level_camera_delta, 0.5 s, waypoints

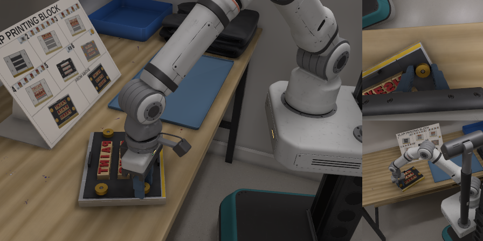R -54 614 592, 0 100 0, -31 1 -95, 34. Camera 655, 3 59 81, 100 -5 0

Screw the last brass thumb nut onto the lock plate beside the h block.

R500499499500480500483
